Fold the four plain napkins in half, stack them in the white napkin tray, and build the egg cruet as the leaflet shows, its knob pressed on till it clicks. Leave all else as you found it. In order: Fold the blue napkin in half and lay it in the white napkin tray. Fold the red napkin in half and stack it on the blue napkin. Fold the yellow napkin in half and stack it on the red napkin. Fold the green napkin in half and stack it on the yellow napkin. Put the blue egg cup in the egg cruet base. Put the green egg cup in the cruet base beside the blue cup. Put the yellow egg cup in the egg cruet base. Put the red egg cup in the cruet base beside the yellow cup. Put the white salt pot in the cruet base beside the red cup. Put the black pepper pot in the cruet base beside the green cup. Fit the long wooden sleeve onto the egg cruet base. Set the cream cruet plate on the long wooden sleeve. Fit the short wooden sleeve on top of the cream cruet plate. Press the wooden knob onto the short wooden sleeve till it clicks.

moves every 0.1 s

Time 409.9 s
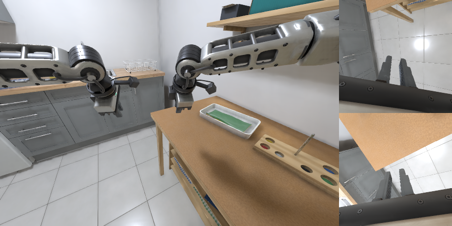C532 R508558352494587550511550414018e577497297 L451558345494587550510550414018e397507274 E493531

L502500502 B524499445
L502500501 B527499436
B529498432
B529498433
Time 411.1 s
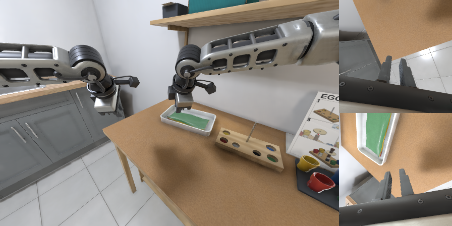C532 R508558352494587549511550414018e577497297 L451558345494587550510550414018e397507274 E493531

B503500494
B503500493
B504500491
B505500490
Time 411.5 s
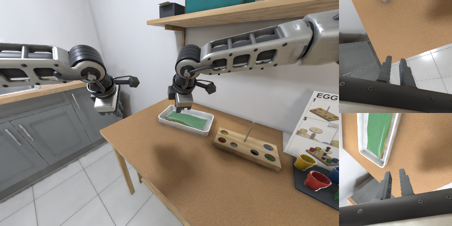C532 R508558352494587549511550414018e577497297 L451558345494587550510550414018e397507274 E493531

B505500489
B505500488
B506500486
B506500485
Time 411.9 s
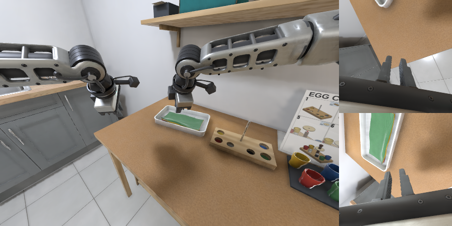C532 R508558352494587549511550414018e577497297 L451558345494587550510550414018e397507275 E493531

L500501500 B507500485
B507500485
B507500484
B507500483
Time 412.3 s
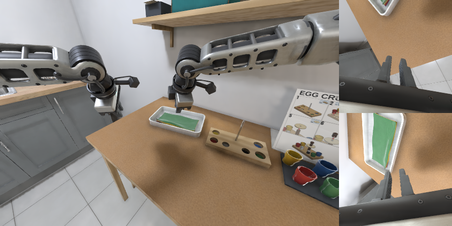C532 R508558352494587549511550414018e577497296 L451558345494587550510550414018e397507274 E493531

B508500482
B508500482
B508499482
B508499482
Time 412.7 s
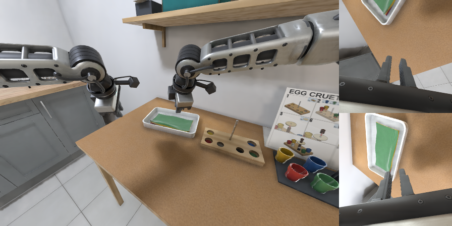C532 R508558352494587549511550414018e577497296 L451558345494587550510550414018e397507274 E493531

B508500482
B507500482
B507500483
B507500483
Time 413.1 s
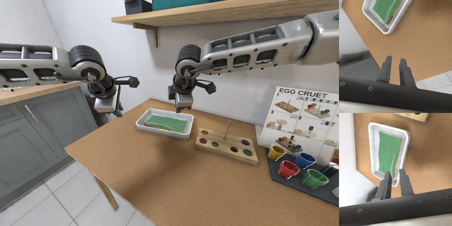C532 R508558352494587549511550414018e577497297 L451558345494587550510550414018e397507274 E493531

B508500484
B507500484
B507500485
B506500486
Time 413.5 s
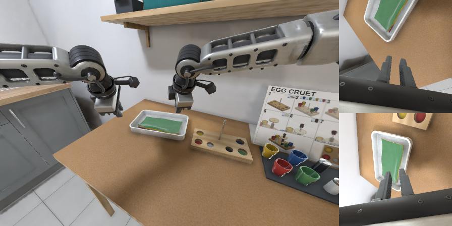C532 R508558352494587549511550414018e577497296 L451558345494587550510550414018e397507275 E493531

B506500487
B505500488
B505500489
B504500490
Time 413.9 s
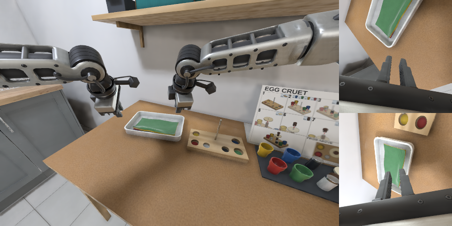C532 R508558352494587549511550414018e577497296 L451558345494587550510550414018e397507275 E493531

B504500491
B503500493
B503500494
B502500495
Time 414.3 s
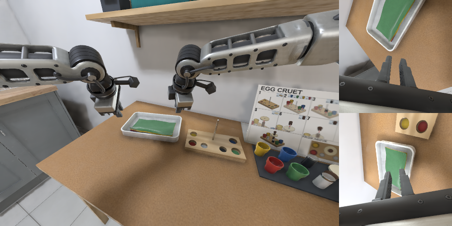C532 R508558352494587549511550414018e577497297 L451558345494587550510550414018e397507274 E493531

hold
B500500499
hold
hold
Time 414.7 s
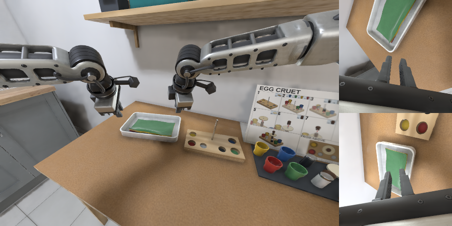C532 R508558352494587549511550414018e577497297 L451558345494587550510550414018e397507274 E493531

hold
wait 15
E490502
E464508
E433515
